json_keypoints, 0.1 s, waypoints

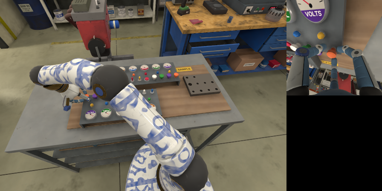R 485 394 951, 24 -26 -94, 56 82 -9, 37, tips 0 -32 146, 15 8 147, -27 16 147. Base. Camera 14 141 1542, 60 -9 -80, -14 -99 0
{"arm": {"points": [456.3, 425.8, 1062.8, 468.6, 370.7, 953.1, 500.7, 417.9, 948.0], "thumb": [0.0, -31.7, 146.3], "index": [14.6, 8.5, 146.9], "middle": [-27.2, 15.5, 147.0]}, "base": [0.0, 0.0, 0.000]}

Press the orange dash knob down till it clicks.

{"arm": {"points": [456.8, 426.5, 1075.4, 468.7, 370.9, 965.9, 500.9, 418.2, 960.5], "thumb": [0.0, -32.3, 146.2], "index": [15.2, 9.0, 146.9], "middle": [-27.4, 16.2, 146.8]}, "base": [0.2, 0.5, 0.000]}
